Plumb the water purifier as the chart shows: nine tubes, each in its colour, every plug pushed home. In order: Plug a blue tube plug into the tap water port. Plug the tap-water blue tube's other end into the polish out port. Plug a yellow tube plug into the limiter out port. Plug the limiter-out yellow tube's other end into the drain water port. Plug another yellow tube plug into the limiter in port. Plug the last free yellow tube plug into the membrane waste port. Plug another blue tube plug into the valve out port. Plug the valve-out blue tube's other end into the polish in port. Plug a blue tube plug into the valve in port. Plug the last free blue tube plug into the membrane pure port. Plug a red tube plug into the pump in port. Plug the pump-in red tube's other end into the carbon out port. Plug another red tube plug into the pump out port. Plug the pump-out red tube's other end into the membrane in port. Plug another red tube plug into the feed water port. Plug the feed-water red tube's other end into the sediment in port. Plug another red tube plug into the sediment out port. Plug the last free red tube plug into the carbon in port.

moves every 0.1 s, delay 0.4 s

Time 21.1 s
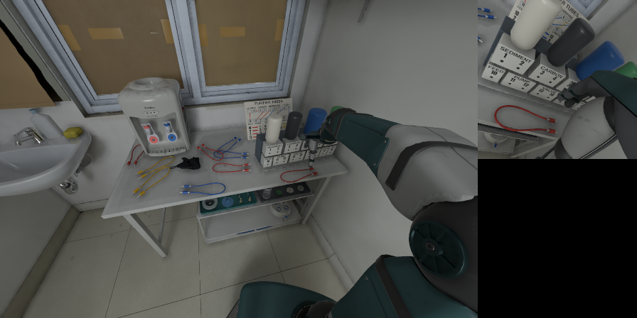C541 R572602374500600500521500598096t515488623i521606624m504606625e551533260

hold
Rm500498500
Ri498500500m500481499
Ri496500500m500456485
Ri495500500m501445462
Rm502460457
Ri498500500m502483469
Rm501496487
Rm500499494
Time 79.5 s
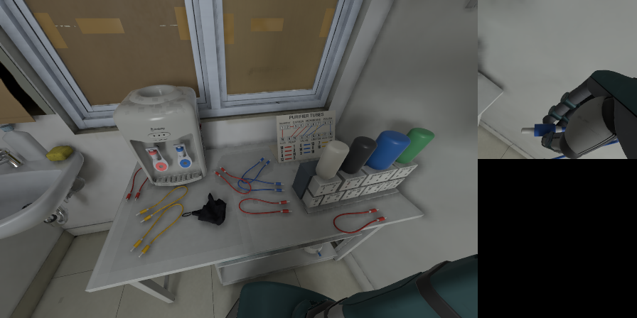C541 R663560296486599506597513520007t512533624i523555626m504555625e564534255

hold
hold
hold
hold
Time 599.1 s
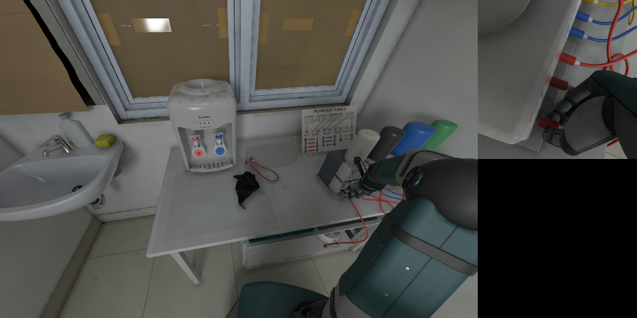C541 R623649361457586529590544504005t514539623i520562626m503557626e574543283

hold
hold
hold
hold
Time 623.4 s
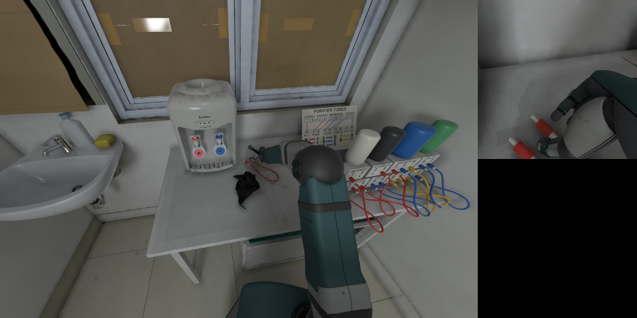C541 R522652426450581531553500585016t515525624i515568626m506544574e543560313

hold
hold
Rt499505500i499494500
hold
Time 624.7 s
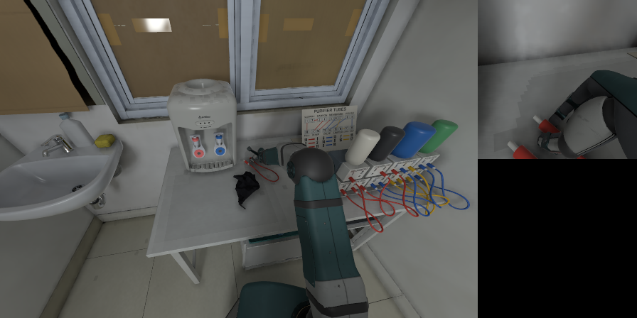C541 R522656430450581532553500585006t516531625i515560626m506544574e542564317

Ri505473487m500500497
Rm500500497
Rm500500497
R500503500
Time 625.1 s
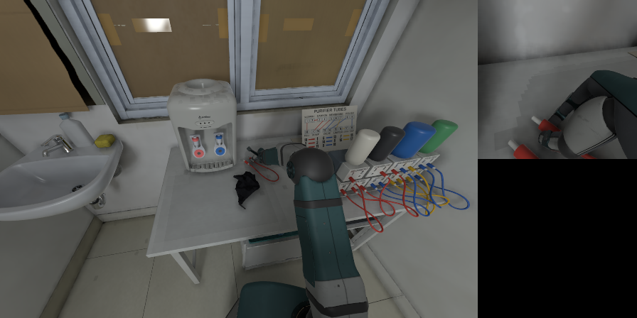C541 R522657430450581531553500585002t517533624i516557625m506544571e542564317

Rm500500497
R501497499
R502486498500500499500m500500497
R503470497t502525490i504475488
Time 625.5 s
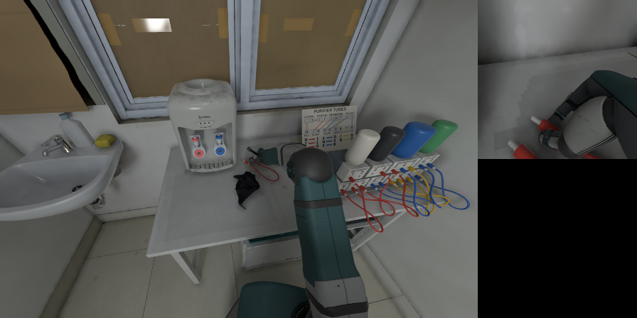C541 R522657430450581531553500585002t517534624i517557625m506544568e542564317

R504457494500499499500t503517494i503481492m500501498
R505451493500499498500t503511496i502487495m500501498
R506449493t503513496i501485494
R508450492500500498500t503512497i499487495
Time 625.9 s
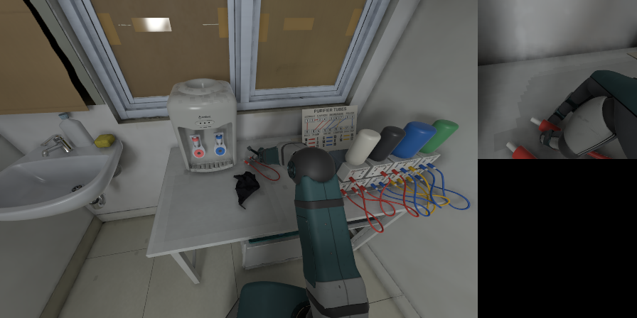C542 R522654429450581531553500585002t515534624i517558625m506544565e543562315

R509450491501500498500
R510451490501500498500t504513496m500500501
R510452489501500498500
R511452488501500498500
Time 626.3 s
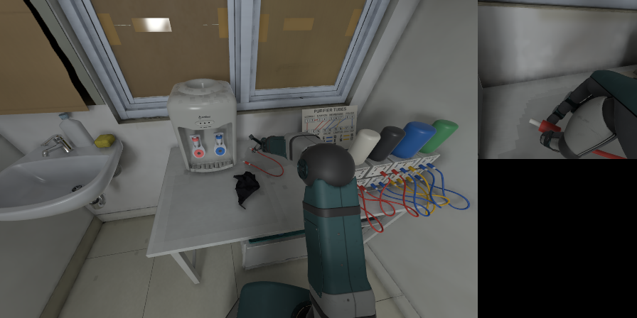C541 R524635426452582531553498585003t515534624i517558625m506545562e544553306

R512452487501500497500
R513453487t502515495i502486495
R513453487500500497500t502513496i502488496
R513453486501499497500
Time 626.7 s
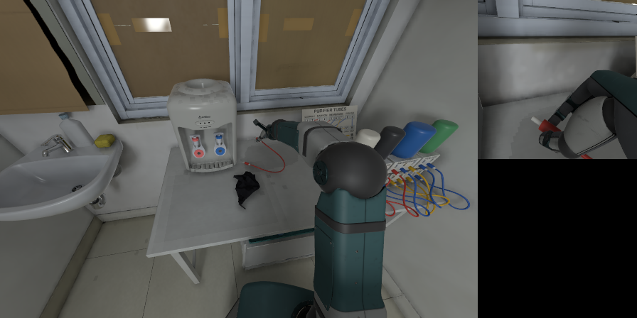C541 R529613422454583533552496585004t516533624i516558625m506545562e546545295

R512452485501499496500t502514495i503486494
R512453485501499496500t502513496i502487495
R511453485501499496500
R510453484501499496500
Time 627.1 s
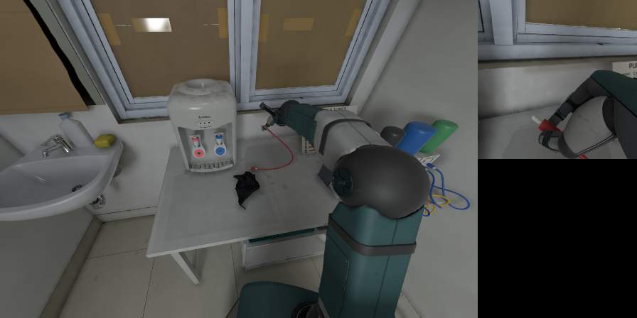C541 R534593416457584534552493585004t517533624i516558625m506545563e548540285

R510453484501498495500
R510453484501498495500
R510453483501498495500
R509458484501498495500
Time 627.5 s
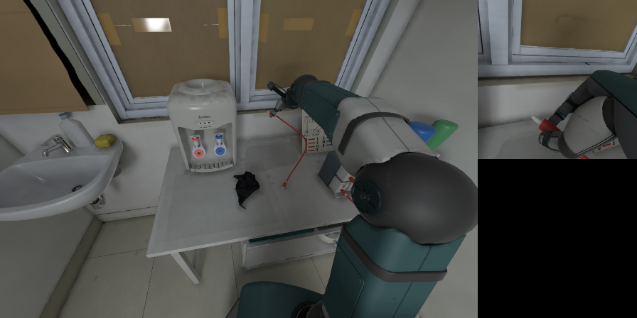C541 R539572410461585535550488586003t517533624i516558625m506545563e549536277

R507466488501499496500
R504479493500499498500
R502491497
hold
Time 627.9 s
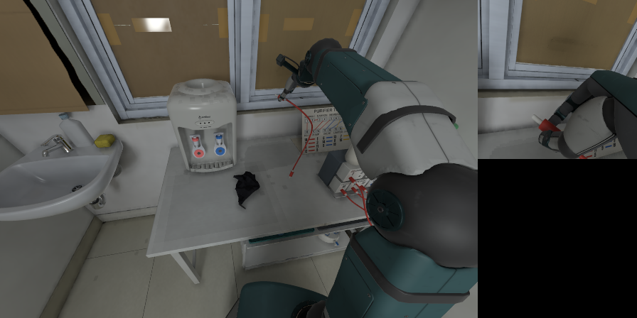C541 R544552403466587535547483587003t517533624i516558625m506545563e549535272

hold
hold
hold
hold
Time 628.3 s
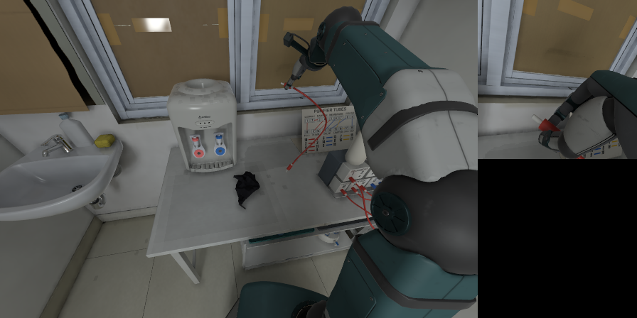C541 R546542399469588536545481587003t517533624i516558625m506545563e550535271

hold
hold
hold
hold
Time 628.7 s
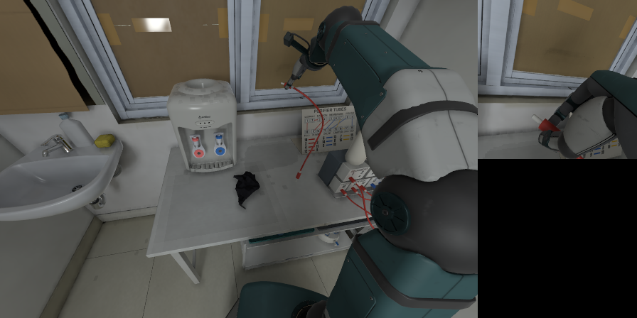C541 R546542399469588536545481587003t517533624i516558625m506545563e550535271

hold
hold
hold
hold
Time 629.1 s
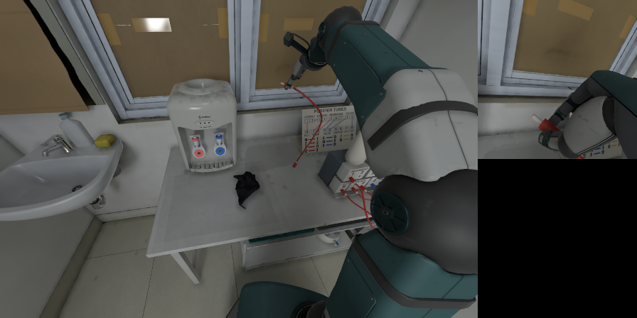C541 R546542399469588536545481587003t517533624i516558625m506545563e550535271

hold
hold
hold
hold
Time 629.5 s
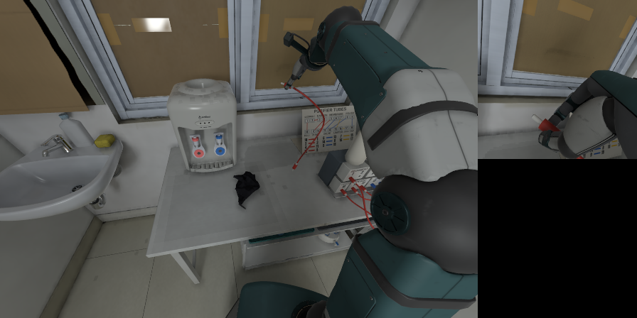C541 R546542399469588536545481587003t517533624i516558625m506545563e550535271

hold
hold
hold
hold
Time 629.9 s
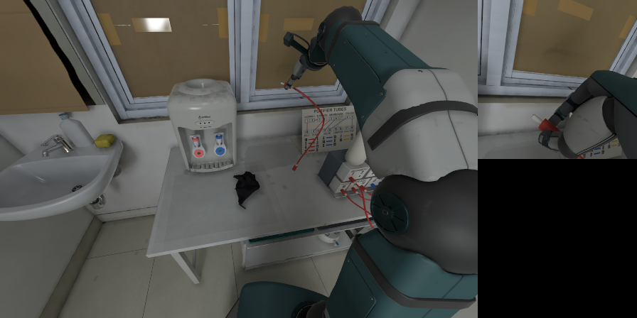C541 R546542399469588536545481587003t517533624i516558625m506545563e550535271

hold
hold
hold
hold
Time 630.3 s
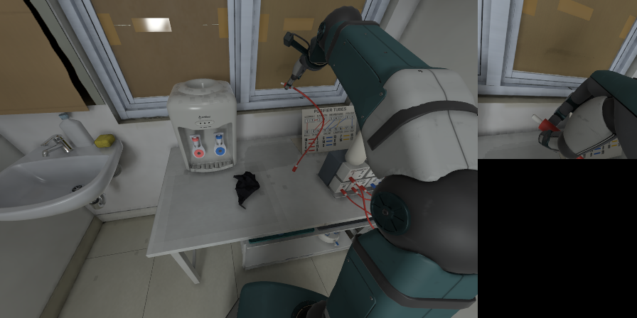C541 R546542399469588536545481587003t517533624i516558625m506545563e550535271

hold
hold
hold
hold
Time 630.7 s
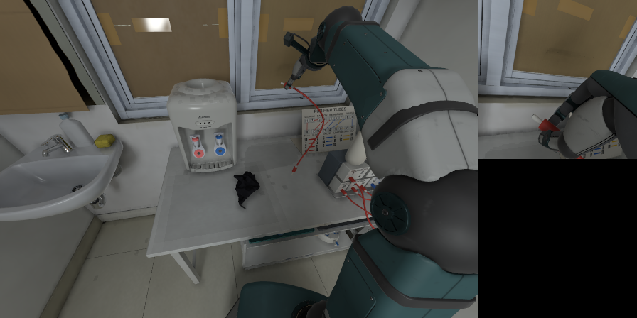C541 R546542399469588536545481587004t517533624i516558625m506545563e550535271

hold
hold
hold
hold
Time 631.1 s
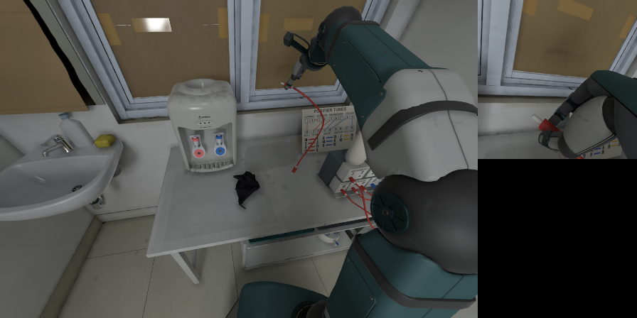C541 R546542399469588536545481587004t517533624i516558625m506545563e550535271

hold
hold
hold
hold
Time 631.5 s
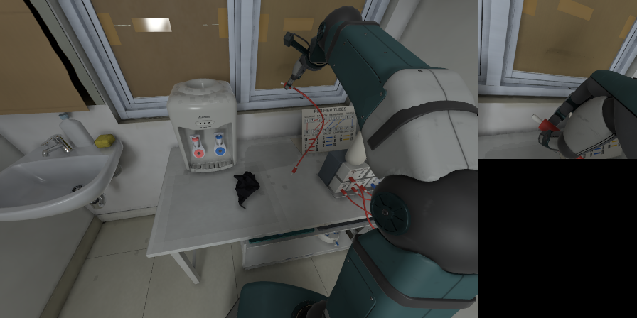C541 R546542399469588536545481587004t517533624i516558625m506545563e550535271

hold
hold
hold
hold
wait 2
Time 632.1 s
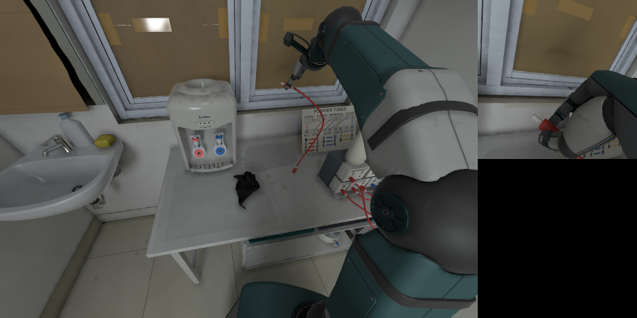C541 R546542399469588536545481587004t517533624i516558625m506545563e550535271

hold
hold
hold
hold
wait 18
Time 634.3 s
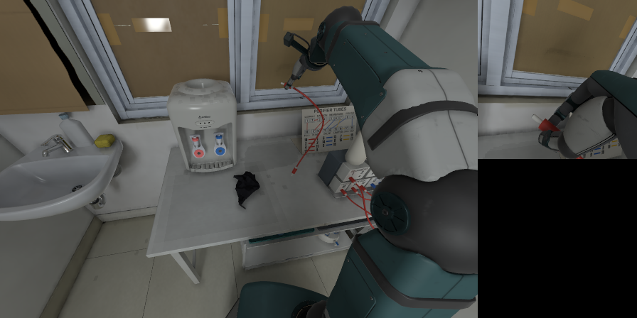C541 R546542399469588536545481587004t517533624i516558625m506545563e550535271

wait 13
R490498492500495497500
R478496482500490493500
R466493472500485489500
R459492467500482487500
R454493466501480487500t501514496i503486495
R450495466501478486500t501517494i503483493
R448498469500477486500t501520493i503480492
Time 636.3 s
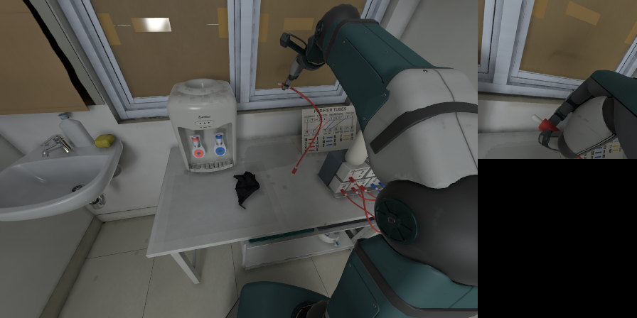C542 R541541395471590534538478590004t517533624i516558625m506545563e549534268

R446502473500477486500t502523491i504477490
R445505477500476487500t503526489i505475488
R443507478500476487500t504528487i506472486
R442510481501476487500t503528488
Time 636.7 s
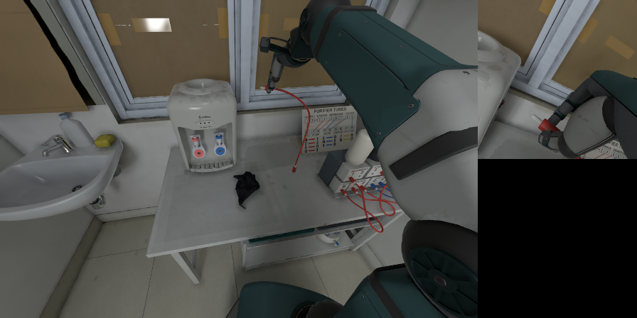C541 R523539381481594528505472596003t517533624i516558625m506545563e548533258

R441511482502476488500
R441512482502476488500
R441513482502476487500
R443517483501476487500
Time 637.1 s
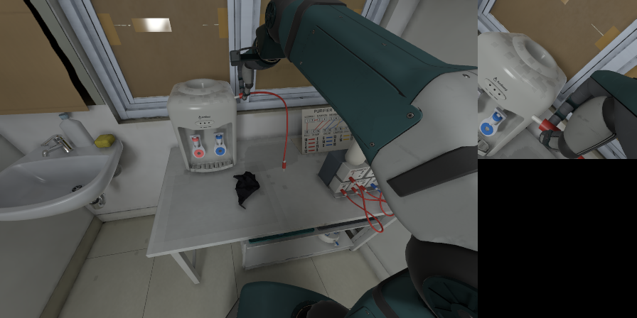C541 R502541371492597524467475591002t517534624i516558625m506545563e547532257

R447522483501477487500
R453530484500478486500
R459538485498478484500
R466546488496480483500
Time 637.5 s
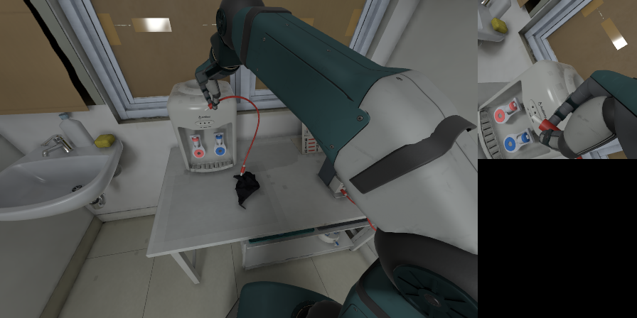C541 R479545364502597526433482572002t517534624i516558625m506545563e542533262

R474551489495481483500
R481555489493482482500t503525490i505475488
R485556489492483482500t502518494i503482493m500500499
R489556487491484483500t501513496i502486495
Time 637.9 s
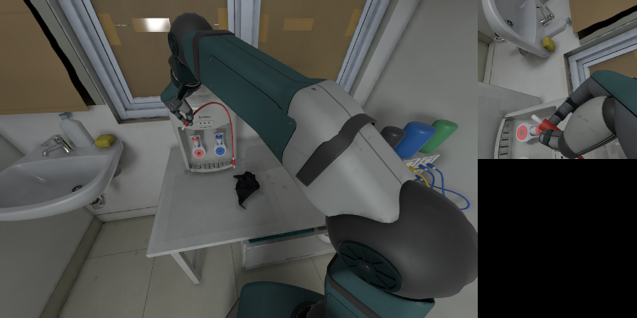C541 R460558358514595528411500546002t517534624i516558625m506545563e534536269

R494556484490485483500t501512496i502487495
R499555482488487484500
R501555480488488484500t502512496
R504553478488490485500m500500501
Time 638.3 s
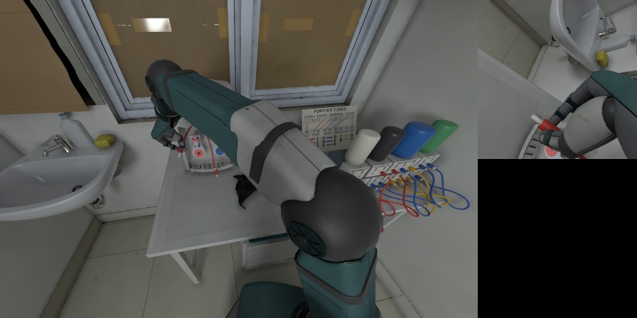C541 R452581354532591526406528519003t516534624i516558625m506545563e524540276

R506551475489491487500
R508549472490493488500t502514496i502486495
R510548469490494489500t502513496i502488495
R510546467490492488500t503516495i503485494
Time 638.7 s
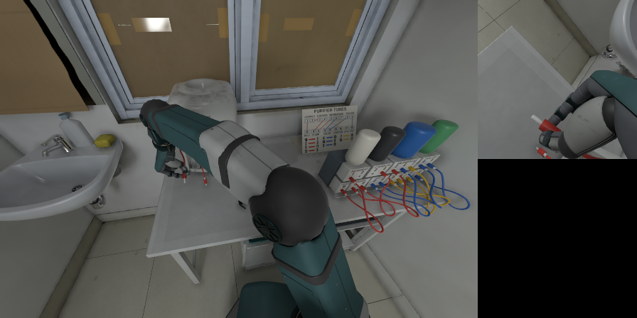C542 R452602347547586520413549497003t516533624i516558625m507545562e516545281

R511544465489489488500t503519493i503482492
R512539463488485488500t504522492i504479491
R513534462487482488500t504524490i504476489
R513530462487481488500t505527488i505474487
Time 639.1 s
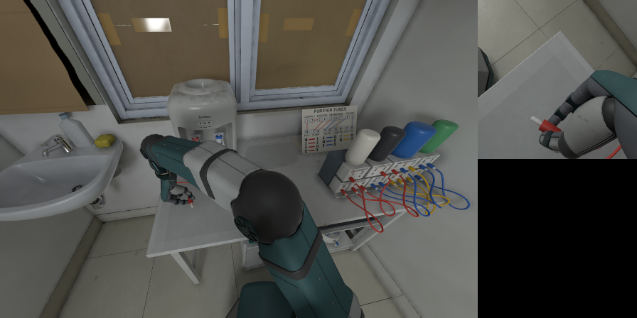C541 R456626334562577513427563475003t516533624i516558625m507545563e510549283

R513527464487482489500t505528488i506473487
R514524470490486492500i504472486
R515520477493490495500
R513515485496495497500
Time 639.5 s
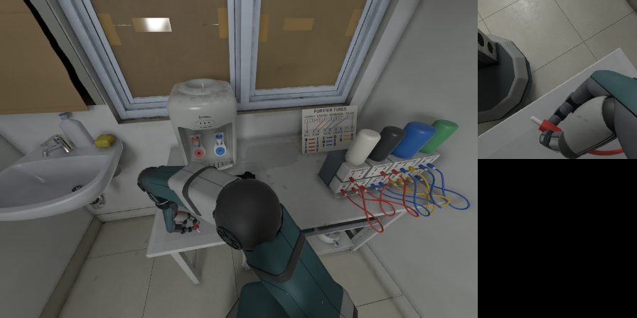C541 R461643318573567515447569450003t516534624i516558625m507545563e503553282

R510510492499498499500t504521492i504479491m500500499
R506506497t503514495i503486495
Rt502512496i502488496
hold
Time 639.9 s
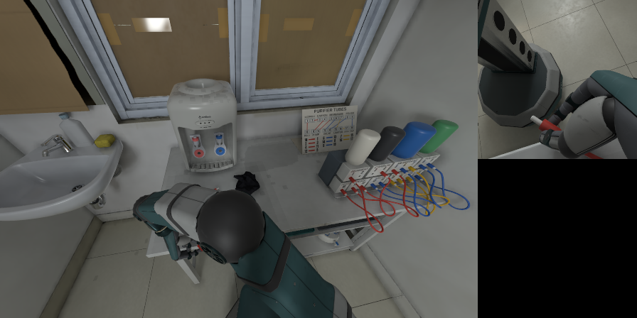C541 R466654304576560523470565430002t516534624i516558625m507545563e498556279

hold
hold
hold
hold
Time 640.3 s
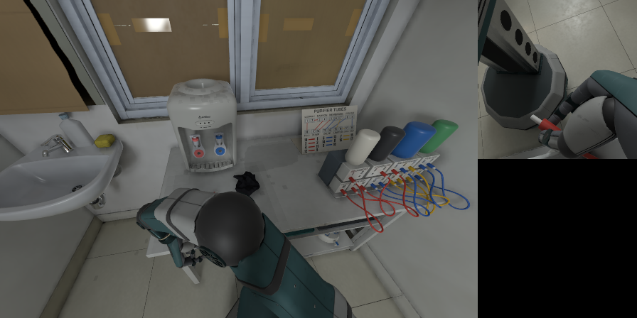C541 R469657302577560524471565429003t518534624i517558625m507545562e498555278

hold
hold
hold
Rt500508498i501491497
